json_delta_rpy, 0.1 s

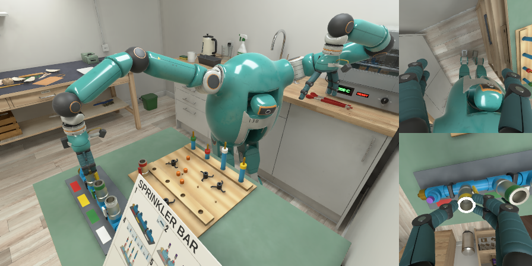R 247 -763 136, 0 -1 -100, 96 28 0, 21, tips 0 -20 145, 12 18 146, -12 19 146. L 325 97 330, 0 0 -100, 0 -100 0, 126, tips 0 75 145, 12 -74 147, -12 -74 147. Base. Camera 899 -597 635, -79 29 -53, 34 94 2

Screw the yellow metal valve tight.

{"right": {"rotation": {"roll": 0.3, "pitch": -0.4, "yaw": -12.2}, "grip": 0.06, "thumb": {"thumb_x": 0.0, "thumb_y": -4.9, "thumb_z": 2.9}, "index": {"index_x": 0.0, "index_y": 5.0, "index_z": 1.1}, "middle": {"middle_x": 0.0, "middle_y": 3.9, "middle_z": 1.9}}}
